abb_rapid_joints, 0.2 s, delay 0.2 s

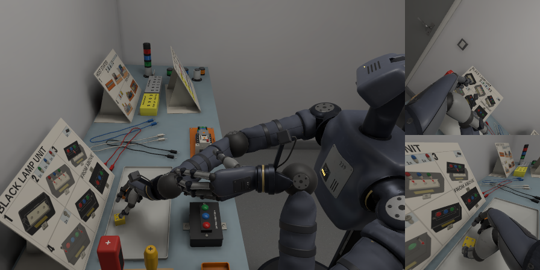R joints 74 -3 -72 49 14 -83 135, 769 -17 65, 61 22 -76, 34 -94 0, 35, tips 15 12 124, 15 81 125, 6 44 74, -10 40 66, -21 39 60. L joints 53 27 -23 136 21 -92 120, 533 113 349, 63 -76 -17, -76 -65 4, 96, tips 15 12 123, 21 -106 124, 4 -106 125, -13 -107 122, -28 -104 102. Torso joints 601. Base. Camera 566 624 753, -6 -84 -54, -100 4 5
T_ROB_R: MoveAbsJ [74.0,-3.2,-72.3,49.0,14.4,-82.9,135.3], vmax, fine, tool0;
T_ROB_R: g_MoveTo 35.1;
T_ROB_R: Set_thumb [15.1,12.2,124.2];
T_ROB_R: Set_index [15.1,80.6,125.0];
T_ROB_R: Set_middle [6.4,43.9,74.3];
T_ROB_R: Set_ring [-10.1,40.5,65.6];
T_ROB_R: Set_little [-21.1,39.4,59.6];
T_ROB_L: MoveAbsJ [52.6,27.4,-23.0,136.5,21.3,-92.0,120.4], vmax, fine, tool0;
T_ROB_L: g_MoveTo 96.0;
T_ROB_L: Set_thumb [15.1,12.0,123.1];
T_ROB_L: Set_index [21.1,-105.7,124.2];
T_ROB_L: Set_middle [3.9,-106.2,125.3];
T_ROB_L: Set_ring [-12.6,-106.9,121.5];
T_ROB_L: Set_little [-28.1,-104.4,102.2];
Set_torso [601.4];
Set_base [0.0,0.0,0.0];

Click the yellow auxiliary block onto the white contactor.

T_ROB_R: MoveAbsJ [75.2,-6.9,-74.3,43.0,15.4,-82.5,137.7], vmax, fine, tool0;
T_ROB_R: Set_thumb [15.2,11.8,124.2];
T_ROB_R: Set_index [15.4,81.0,125.0];
T_ROB_R: Set_ring [-10.2,40.4,65.7];
T_ROB_R: Set_little [-21.5,39.4,58.9];
T_ROB_L: MoveAbsJ [52.5,27.4,-23.0,136.5,21.3,-91.8,120.4], vmax, fine, tool0;
